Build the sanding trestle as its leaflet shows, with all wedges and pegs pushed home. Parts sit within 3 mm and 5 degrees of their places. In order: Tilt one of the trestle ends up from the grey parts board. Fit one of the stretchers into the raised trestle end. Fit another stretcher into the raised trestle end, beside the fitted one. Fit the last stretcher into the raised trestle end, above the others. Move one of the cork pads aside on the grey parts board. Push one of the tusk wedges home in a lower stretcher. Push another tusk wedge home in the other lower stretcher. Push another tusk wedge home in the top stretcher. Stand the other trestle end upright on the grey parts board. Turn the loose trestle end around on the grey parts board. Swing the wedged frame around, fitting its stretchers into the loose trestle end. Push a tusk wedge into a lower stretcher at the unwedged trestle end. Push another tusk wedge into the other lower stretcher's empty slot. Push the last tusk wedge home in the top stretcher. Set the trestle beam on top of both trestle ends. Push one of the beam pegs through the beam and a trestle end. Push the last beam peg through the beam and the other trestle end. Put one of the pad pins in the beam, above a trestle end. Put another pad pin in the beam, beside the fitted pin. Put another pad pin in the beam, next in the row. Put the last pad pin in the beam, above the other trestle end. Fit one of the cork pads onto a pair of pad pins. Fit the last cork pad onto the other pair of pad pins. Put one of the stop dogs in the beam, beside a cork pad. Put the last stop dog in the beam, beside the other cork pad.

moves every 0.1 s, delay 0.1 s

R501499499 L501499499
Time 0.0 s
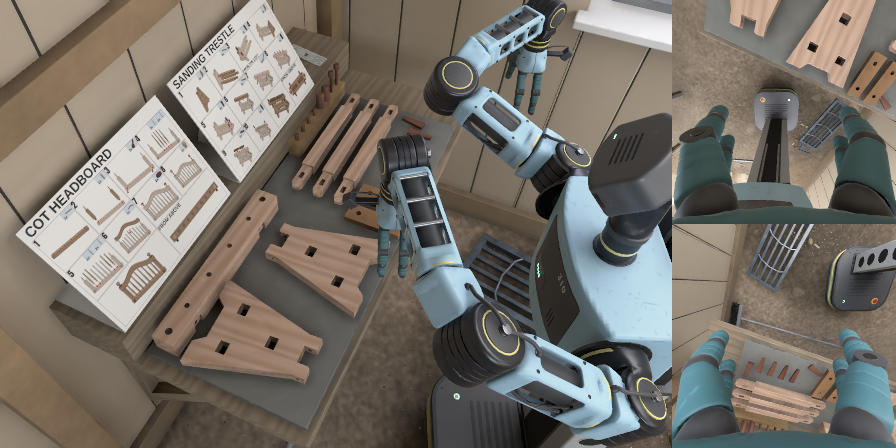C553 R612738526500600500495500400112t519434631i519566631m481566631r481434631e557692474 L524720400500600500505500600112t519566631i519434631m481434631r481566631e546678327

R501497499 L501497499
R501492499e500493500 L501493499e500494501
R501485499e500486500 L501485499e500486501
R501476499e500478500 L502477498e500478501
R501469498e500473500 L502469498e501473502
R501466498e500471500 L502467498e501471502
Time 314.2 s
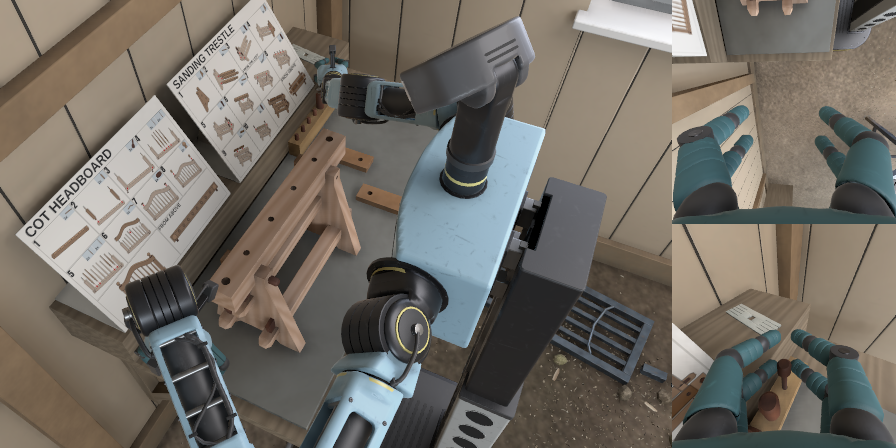C553 R494766586494537593600500507006t519491631i519513632m481514630r481486629e512700476 L443705332491599505589511455072t519544631i519456631m481456631r481544631e487680270

hold
Rr500516492
hold
hold
R501485499
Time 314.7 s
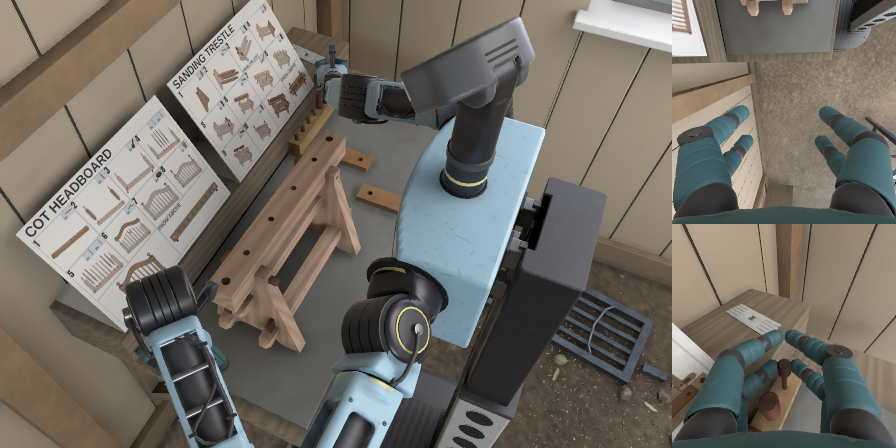C553 R494766586494537593600500507001t519492631i519509631m481514630r481487629e512700476 L443705332491599505589511455072t519544631i519456631m481456631r481544631e487680270

R502471499
R502458499
R504454499
R510452501500502498500e488462493
R520452503501504496500e491461496
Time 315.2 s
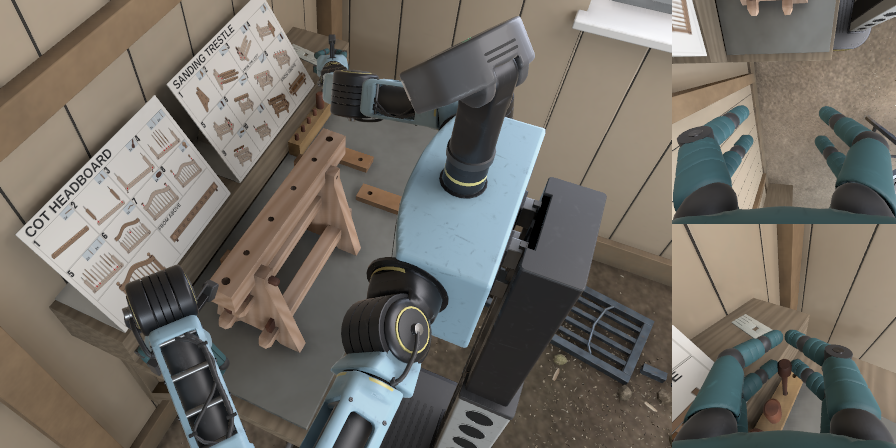C553 R494756586493537593600500507001t519492631i519509631m481514630r481487629e508694472 L443705332491599505589511455072t519544631i519456631m481456631r481544631e487680270

R538456506502507492500e493473495
R553461508503509488500e495486495
R564465510504511486500
R569466511504513484500
R571467512505513484500
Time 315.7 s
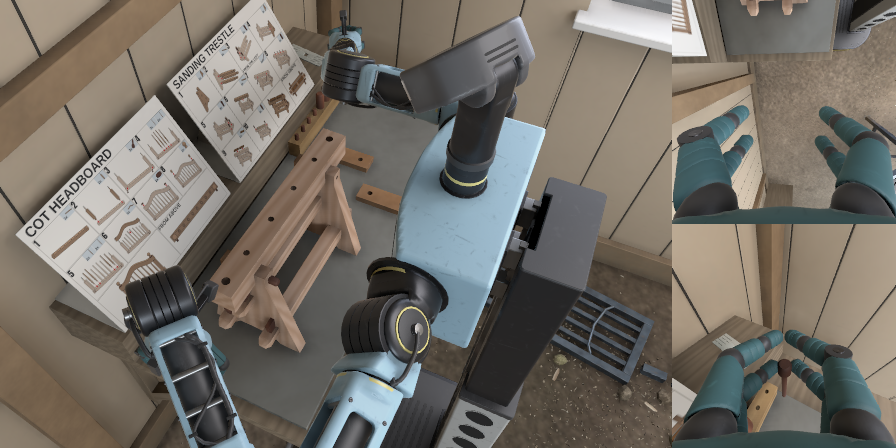C553 R508740589505535594599489499001t519492631i519509631m481514630r481487629e505683471 L443705332491599505589511455072t519544631i519456631m481456631r481544631e487680270

R571467512505513484500
R571467511505513484500
R572467511505513484500
R571467511505513483500
R571467511505513483500e522547510
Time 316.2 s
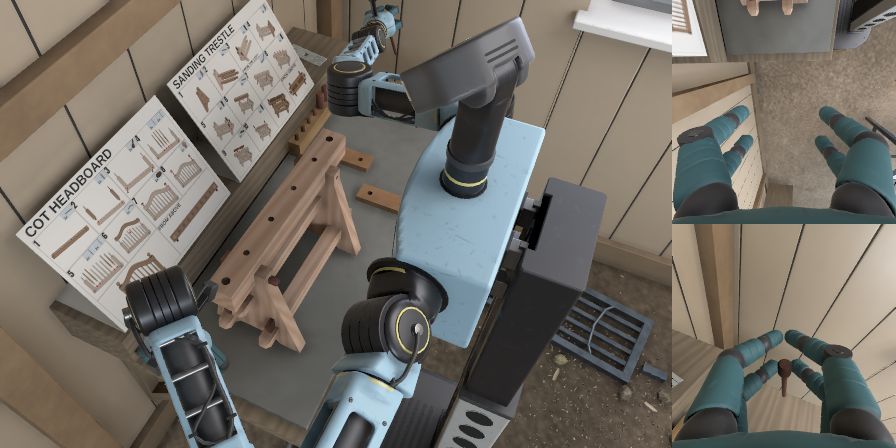C553 R535728594527526593593469482001t519492631i519509631m481514630r481487629e506691471 L443705332491599505589511455072t519544631i519456631m481456631r481544631e487680270

R570467511505513483500
R569467509506512483500
R566466503508510482500
R559466495511507482500
R540469482515502483500
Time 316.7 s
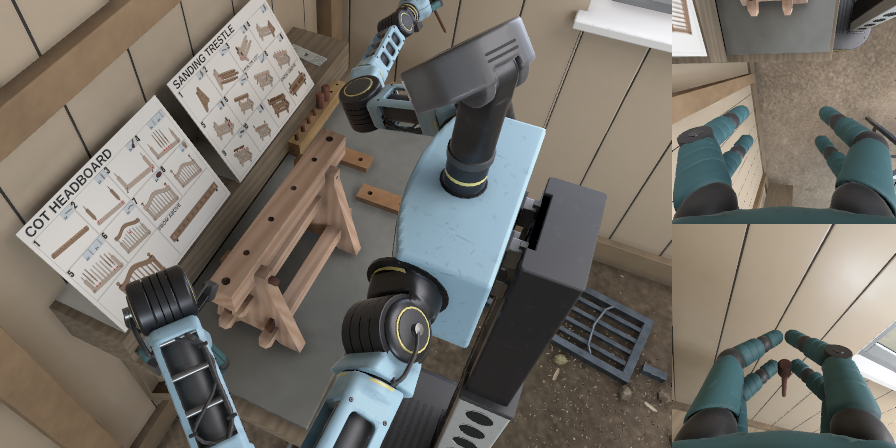C553 R564714598548510587578450463001t519492631i519509631m481514630r481487629e517708477 L443705332491599505589511455072t519544631i519456631m481456631r481544631e487680270

R519473470517495484500
R498479459519490486500
R484483453519486488500
R476487450519484489500
R472489449519482490500
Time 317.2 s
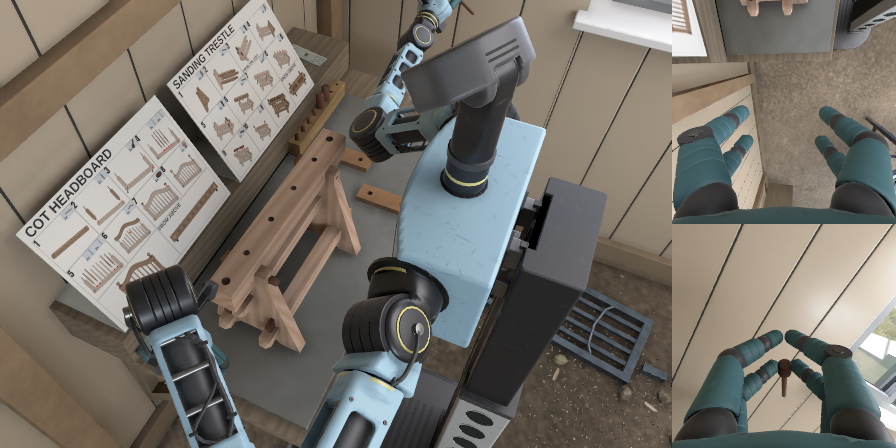C553 R569705588542484589571445457001t519492631i519509631m481514630r481487629e521722467 L443705332491599505589511455072t519544631i519456631m481456631r481544631e486680270

R470491449518481491500
R468492449518480491500
R467492450518481491500
R467492450519481490500
R467492450519480490500
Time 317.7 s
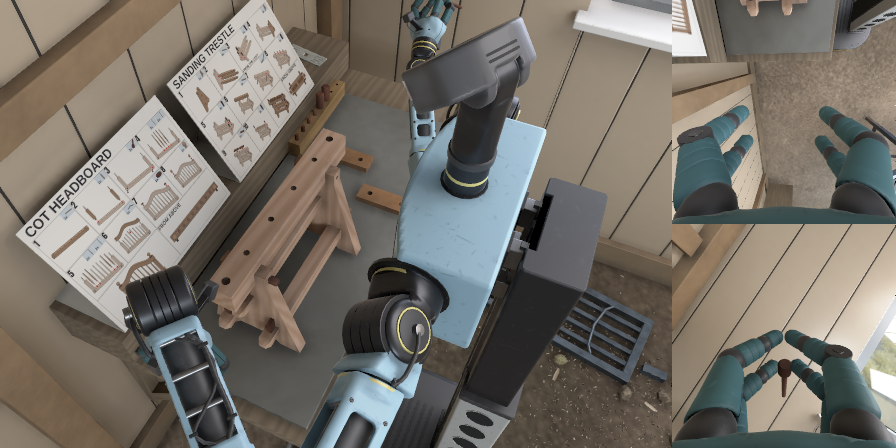C553 R556700567515457589574445461001t519492631i519509631m481514630r481487629e563746445 L443705332491599505589511455072t519544631i519456631m481456631r481544631e486680270

R467492450519480490500
R468492450519480490500
R468491450519480491500
R469490451519481491500
R469490451519481490500e552475510
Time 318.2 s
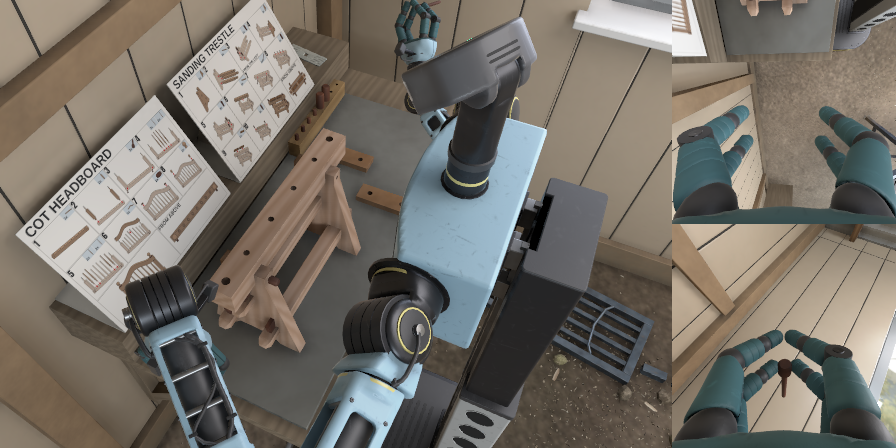C553 R542696547487436576576444467001t519492631i519509631m481514630r481487629e592741442 L443705332491599505589511455072t519544631i519456631m481456631r481544631e486680270

R469490451519481490500e545474514
R469490451519481490500e539475517
R468489452519481490500e532476519
R468489452519481491500e527478521
R468489452519481491500e522478524
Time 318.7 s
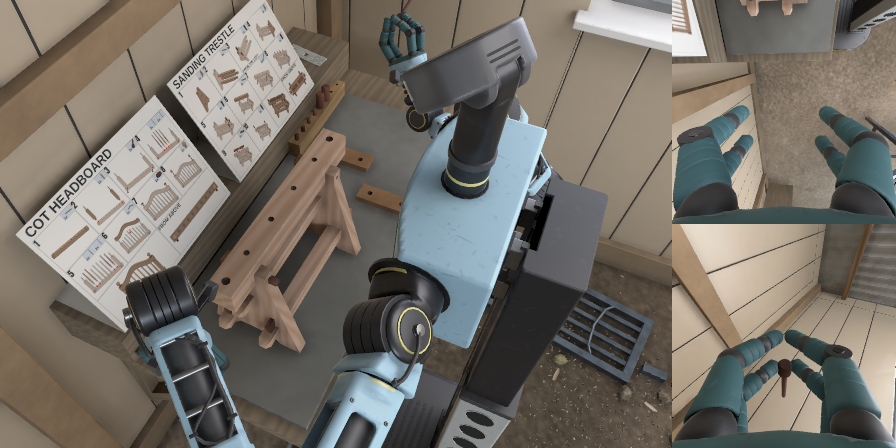C553 R529692528462424553576442472001t519492631i519509631m481514630r481487629e607732447 L443705332491599505589511455072t519544631i519456631m481456631r481544631e486680270

R469489452519481491500
R470490451518481490500
R473493450517480490500
R479499448515479491500
R486506446512477492500
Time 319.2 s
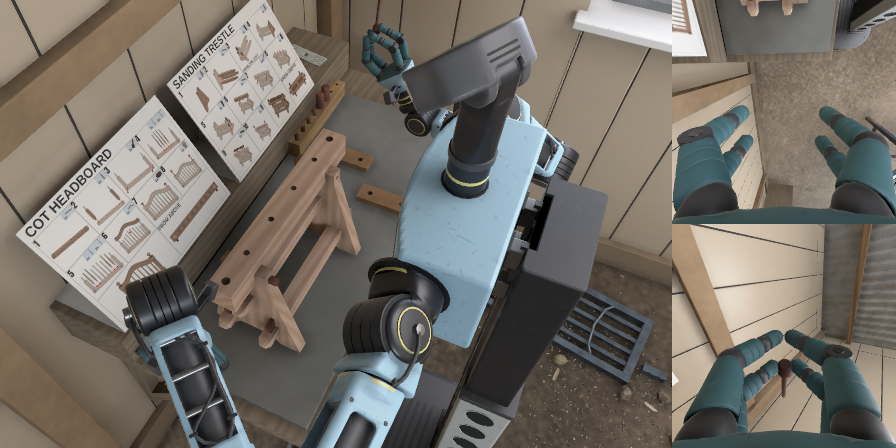C553 R517689508443421523575438478001t519492631i519509631m481514630r481487629e613724456 L443705332491599505589511455072t519544631i519456631m481456631r481544631e486680270

R495515444508475493500
R504524444503474493500
R513531445499474494500
R520536446496474494500e518470506
R523539447495474495500e515472508
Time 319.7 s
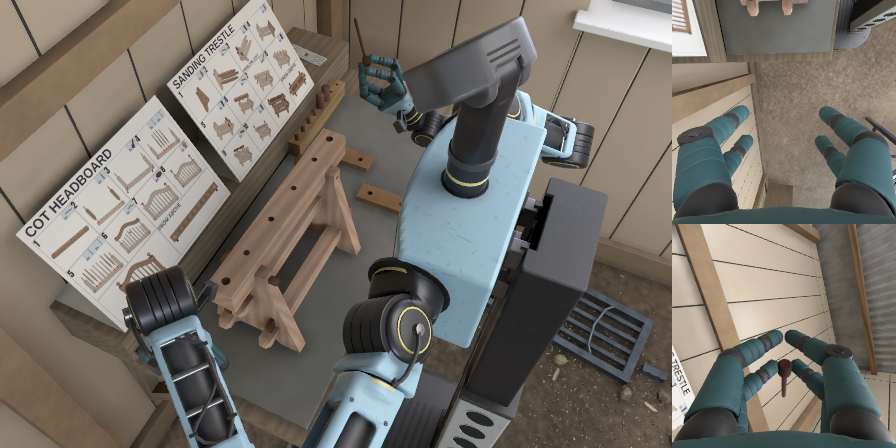C553 R515695488433426500574433496001t519492631i519509631m481514630r481487629e620716458 L443705332491599505589511455072t519544631i519456631m481456631r481544631e486680270

R525541448494474495500
R525542448494474495500
R526543448493474495500
R526543448493474495500
R526543448493474495500
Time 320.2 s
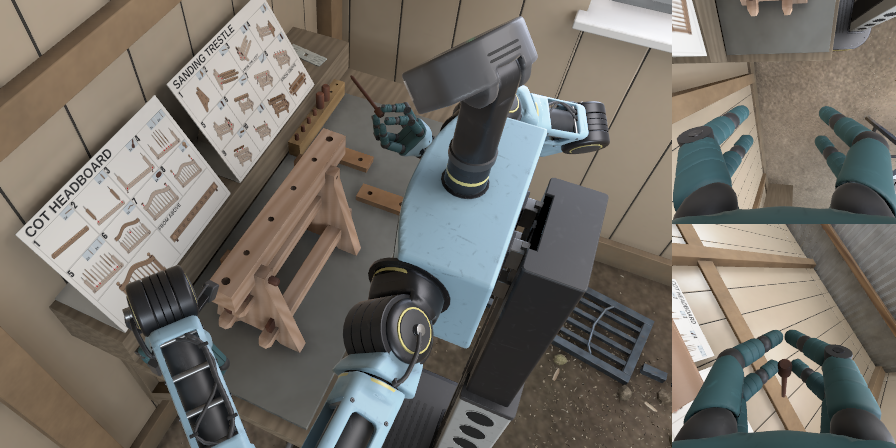C553 R525713465430430482564429529001t519492631i519509631m481514630r481487629e624707461 L443705332491599505589511455072t519544631i519456631m481456631r481544631e486680270

R525542448493474495500
R525542448493474494500
R525543448494474494500
R522542450494474495500
R510534464495479496500
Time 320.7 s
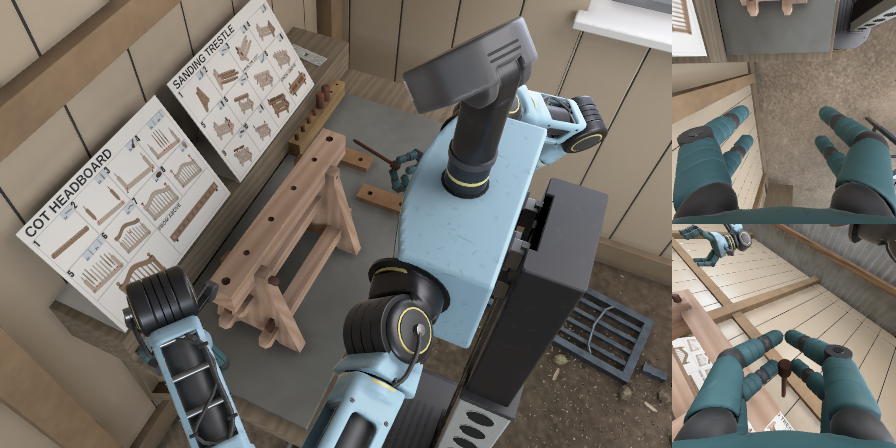C553 R535730445434433467544429555001t519492631i519509631m481514630r481487629e621710464 L443705332491599505589511455072t519544631i519456631m481456631r481544631e486680270

R497524479497485497500
R491514492499491498500
hold
hold
hold
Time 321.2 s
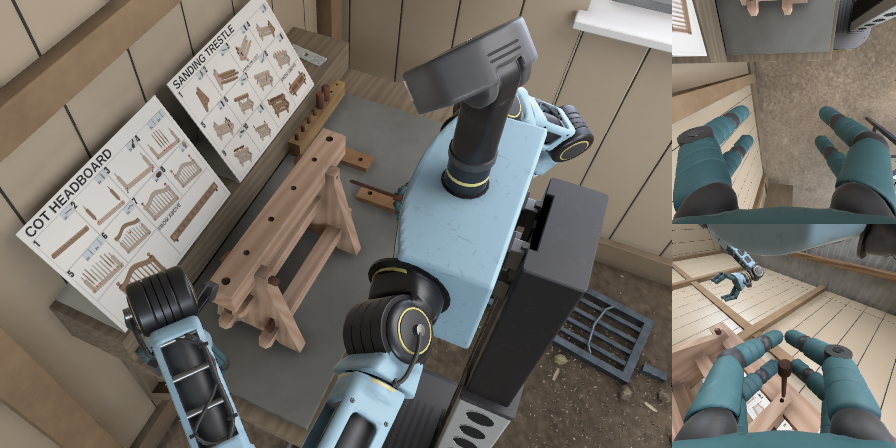C553 R535737437438433459532431565001t519492631i519509631m481514630r481487629e617715464 L443705332491599505589511455072t519544631i519456631m481456631r481544631e486680270

hold
R500500500
hold
R499500501
R498500501
hold
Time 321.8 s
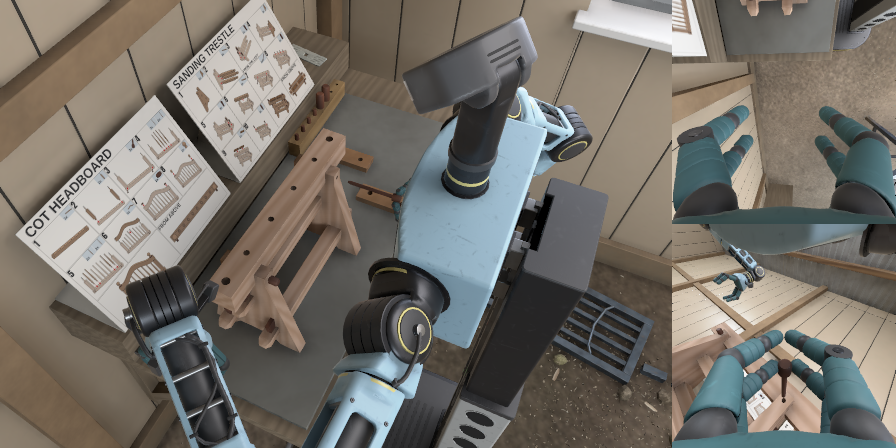C553 R535738437438433458532431565001t519492631i519509631m481514630r481487629e617715465 L443705332491599505589511455072t519544631i519456631m481456631r481544631e486680270

hold
hold
hold
R501500500
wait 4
R501500500
hold
hold
R498501502
R494501503500501501500
R490502504501502501500
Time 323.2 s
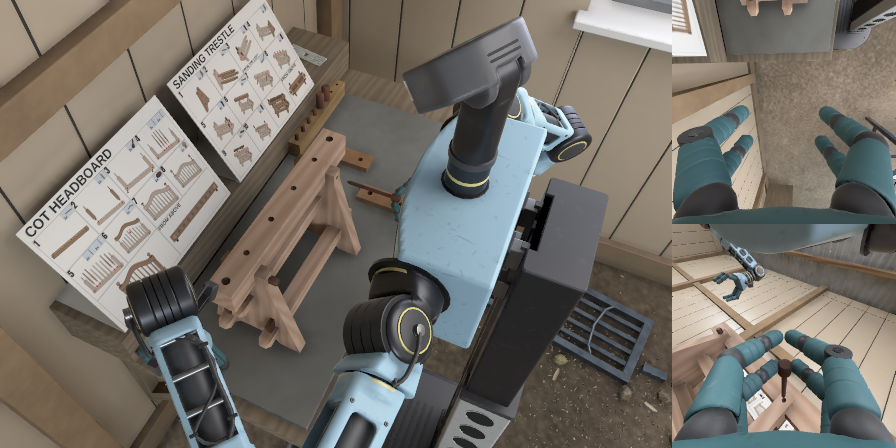C553 R534738438438433459532430565001t519492631i519509631m481514630r481487629e617716465 L443705332491599505589511455072t519544631i519456631m481456631r481544631e486680270

R489502504501502502500
R489502504501502501500
R489501504
R489500505
R490500505
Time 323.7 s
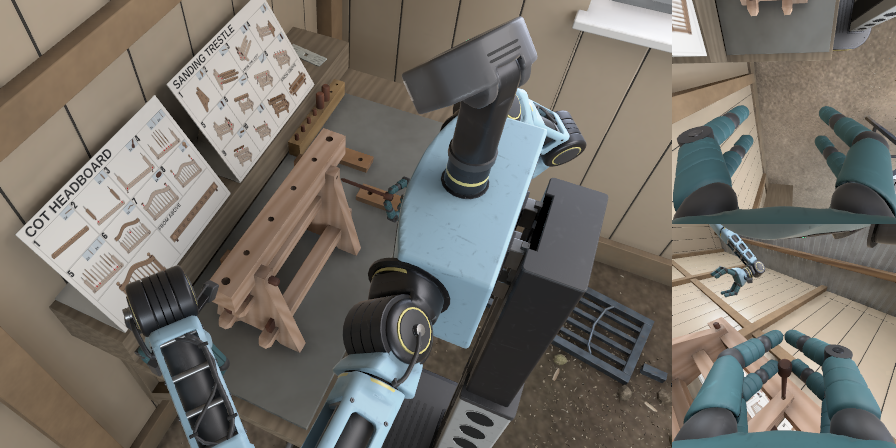C553 R530738439438433459534430563001t519492631i519509631m481514630r481487629e615719464 L443705332491599505589511455072t519544631i519456631m481456631r481544631e486680270

R493500504
R496500503
hold
hold
hold
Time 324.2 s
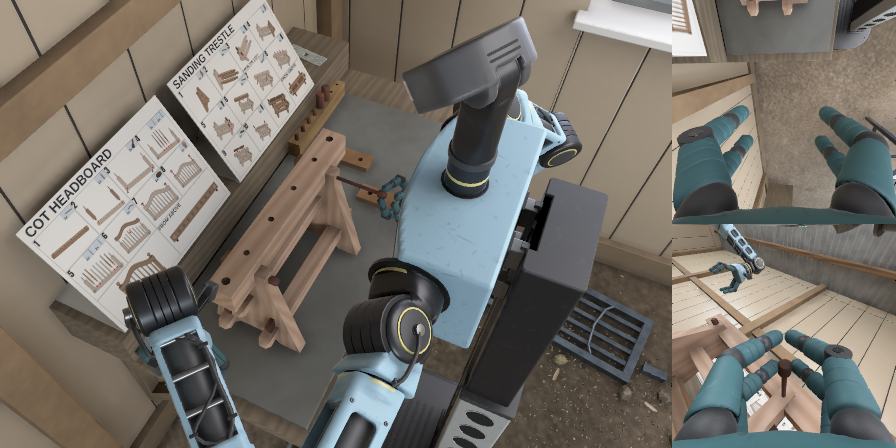C553 R527738440438433459534430563001t519492631i519509631m481514630r481487629e614720464 L443705332491599505589511455072t519544631i519456631m481456631r481544631e486680270

R492500504
R484500509
R476500512
R473500514
R472500514
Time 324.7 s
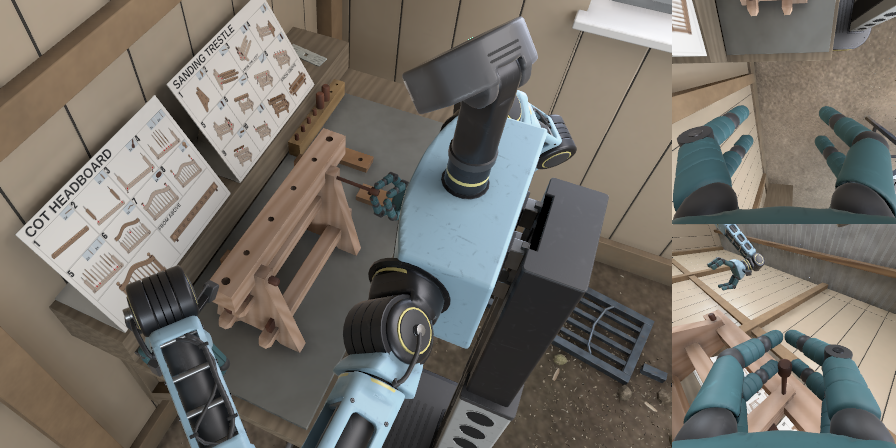C553 R521739443438433459534430563001t519492631i519509631m481514630r481487629e610723465 L443705332491599505589511455072t519544631i519456631m481456631r481544631e486680270

R473500515
R473499515
R473499514
R475500513
R478500511
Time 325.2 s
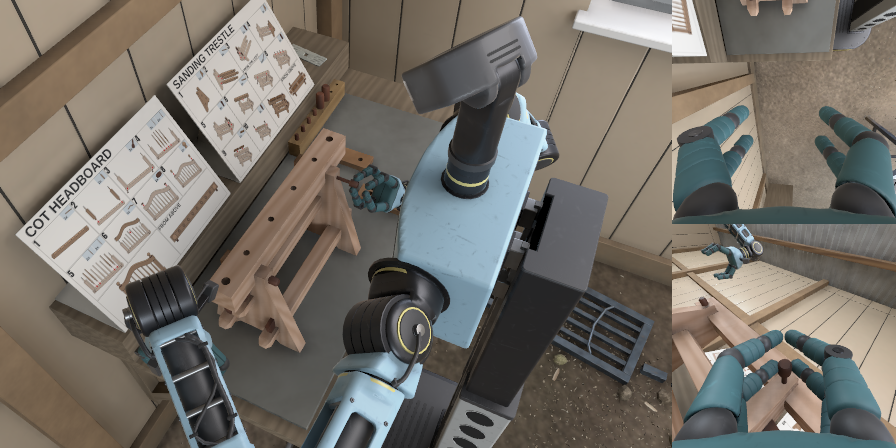C553 R511739448439433459534430563001t519492631i519509631m481514630r481487629e605727467 L443705332491599505589511455072t519544631i519456631m481456631r481544631e486680270

R482500509
R486499508
R491500506
R495500504
hold
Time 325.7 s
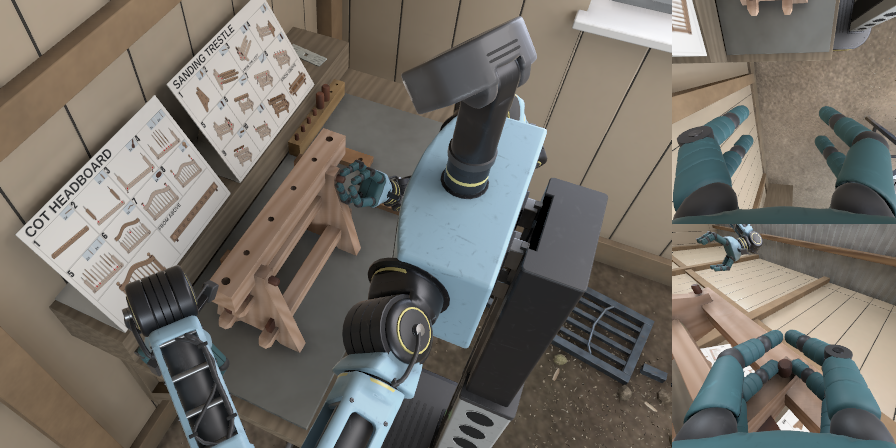C553 R505739451438433459534430563001t519492631i519509631m481514630r481487629e600730468 L443705332491599505589511455072t519544631i519456631m481456631r481544631e486680270

hold
hold
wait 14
Rm500490496r500509496
R502501501m500499500r500501500
R517510498t500498500i500502500m500502500r500498500
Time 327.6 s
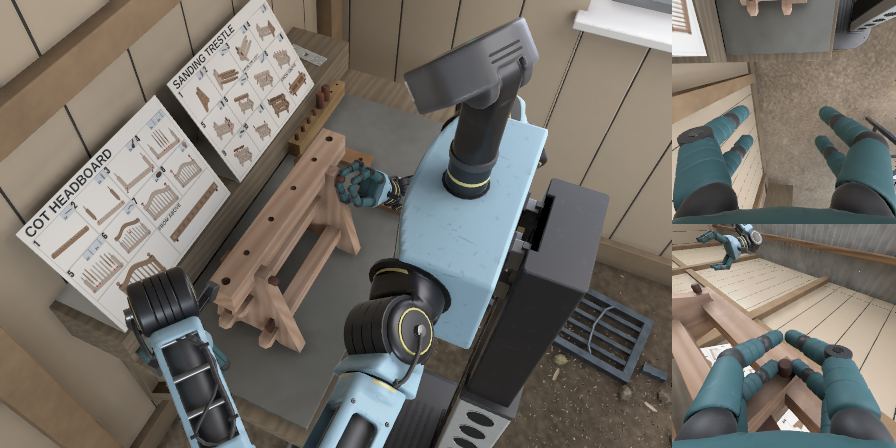C553 R505739451438433459534430563001t519492631i519509631m481515630r481486629e600730468 L443705331490599506589511455072t519544631i519456631m481456631r481544631e486680270

R530518492501500500500t500495500i500505500m500504500r500496500
R524515474503500498500t500488500i500513500m500509500r500490501
R507505455505500498500t500488500i500512500m500509500
R488496441506499497500t500492500m500504500r500495501
R477491435506499496500m500499500r500500501
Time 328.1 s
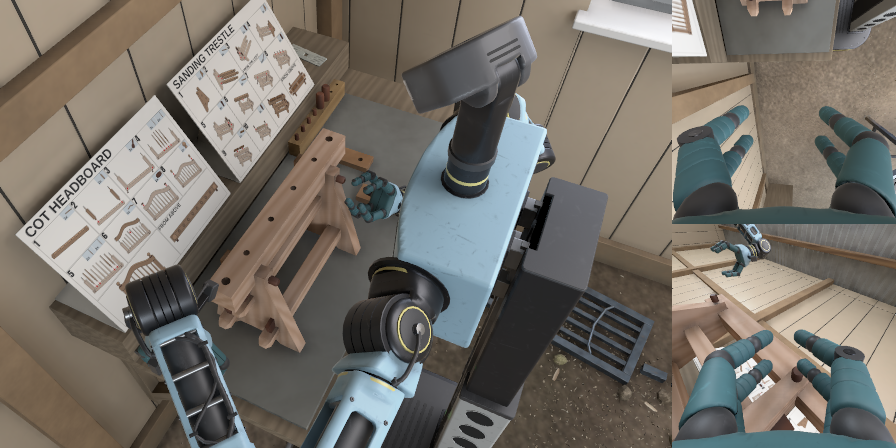C553 R510743443437435458533428561024t519480631i519520631m481524631r481478630e603729466 L443705332491599505589511455072t519544631i519456631m481456631r481544631e486680270

R472489434507499496500r500501501
R471488434507500496500e495512478
R471488434508499496500e493513477
R472487433508499495500e490514477
R472487433508499495500
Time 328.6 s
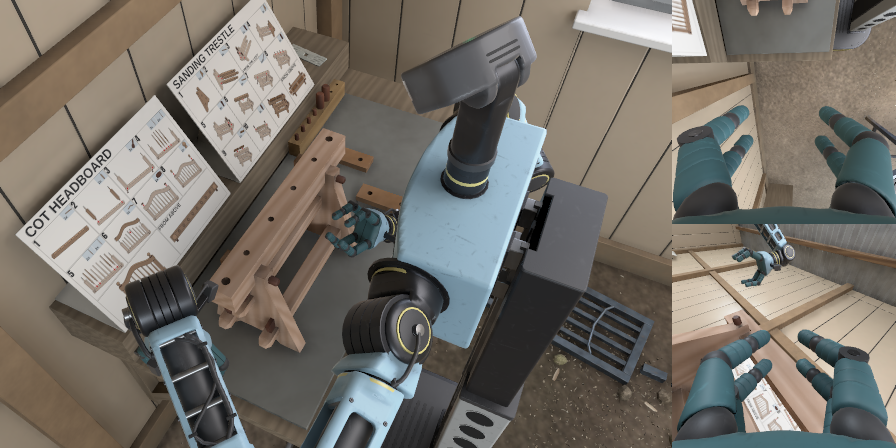C553 R498739415434443452529421554028t519478631i519522631m481522631r481478631e601734456 L443705332491599505589511455072t519544631i519456631m481456631r481544631e486680270

R471487433508499495500
R471487434508500495500
R470488437507499495500
R470490452506499496500
R471492470505499497500
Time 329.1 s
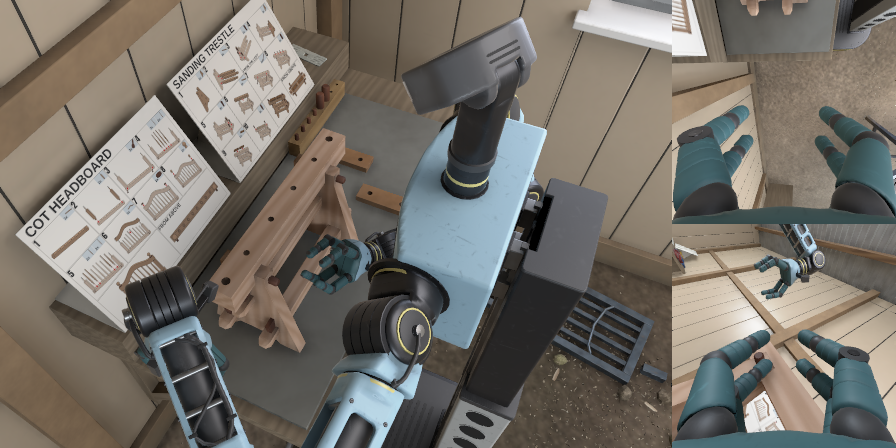C553 R488735392431450447524416548028t519478631i519522631m481522631r481478631e595739448 L443705331491599505589511455072t519544631i519456631m481456631r481544631e486680270

R478495487
R487497496
hold
R499500500
hold
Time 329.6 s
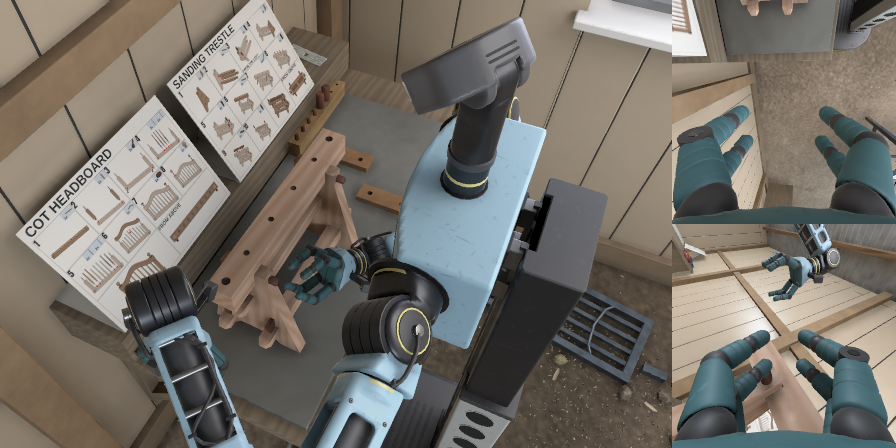C553 R481733386430454445522413545028t519478631i519522631m481522631r481478631e588743446 L443705332491599505589511455072t519544631i519456631m481456631r481544631e486680270

R501500500
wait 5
R502499501
hold
hold
hold
hold
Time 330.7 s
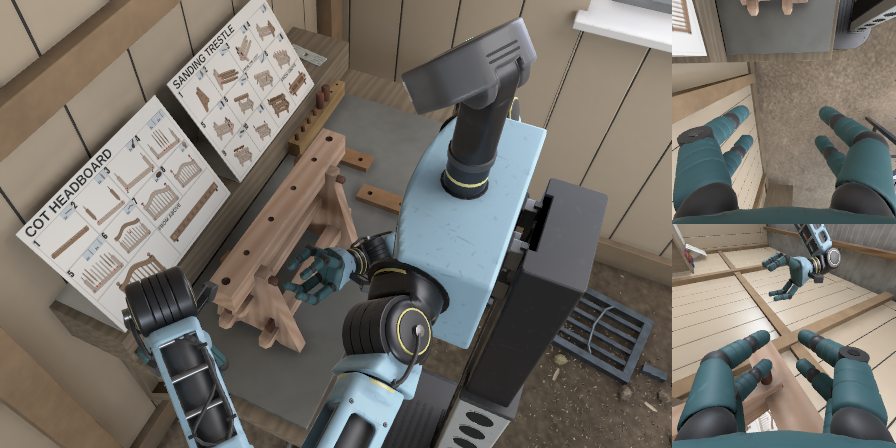C553 R481733386430454445522413545028t519478631i519522631m481522631r481478631e588743446 L443705331491599505589511455072t519544631i519456631m481456631r481544631e486680270

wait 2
R500500501
R498501501
R496502502
R495502503
R495502503
R495501503
R496500503
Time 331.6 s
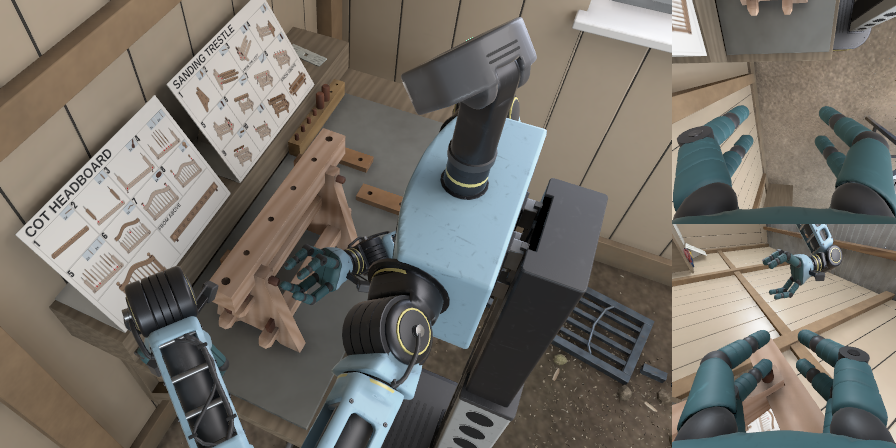C553 R479734387431454445522413545028t519478631i519522631m481522631r481478631e586743446 L443705331491599505589511455072t519544631i519456631m481456631r481544631e486680270

R496500503
R497500503
hold
Rr500499500
hold
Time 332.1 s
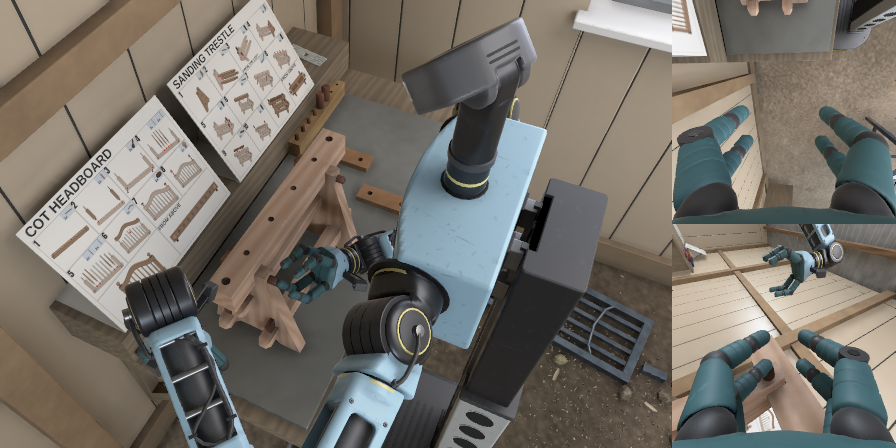C553 R477734388431454445522413545028t519478631i519522631m481522631r481478631e585743446 L443705331491599506589511455072t519544631i519456631m481456631r481544631e486680270

hold
hold
R513491499496501499500i500499500
R524480499492503497500t500504499i500494498m500495499r500505499
R521464508486505494500t500507498i500489497m500490497r500511497
R510452520482506492500t500500501i500501500m500500501r500501500
